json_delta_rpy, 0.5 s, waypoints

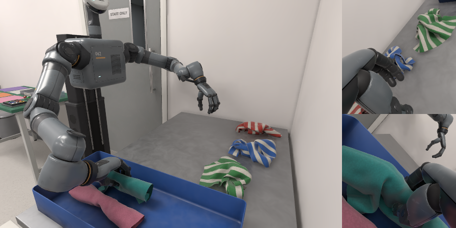R 520 -391 848, 12 36 -92, -7 93 36, 0, tips 17 44 120, 24 57 123, 6 55 122, -14 59 121. L 634 141 969, 1 0 -100, -93 38 -1, 44, tips 17 -16 124, 26 -77 124, 6 -77 125, -15 -77 121. Base. Camera 920 -754 1260, -45 83 -32, 88 48 0

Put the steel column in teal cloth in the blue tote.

{"right": {"position": {"x": 0.2, "y": -6.1, "z": -10.9}, "rotation": {"roll": -6.5, "pitch": 1.6, "yaw": -1.0}, "thumb": {"thumb_x": 4.9, "thumb_y": 28.1, "thumb_z": -15.6}, "index": {"index_x": -2.0, "index_y": -19.1, "index_z": -8.8}, "middle": {"middle_x": 0.0, "middle_y": -5.6, "middle_z": -2.9}, "ring": {"ring_x": 0.8, "ring_y": -5.1, "ring_z": -1.5}}, "left": {"position": {"x": -0.4, "y": 0.5, "z": 0.3}, "thumb": {"thumb_x": 0.1, "thumb_y": -0.3, "thumb_z": 0.0}, "index": {"index_x": -0.1, "index_y": 0.0, "index_z": 0.0}, "middle": {"middle_x": 0.0, "middle_y": -0.1, "middle_z": 0.0}, "ring": {"ring_x": 0.1, "ring_y": 0.0, "ring_z": 0.0}}}
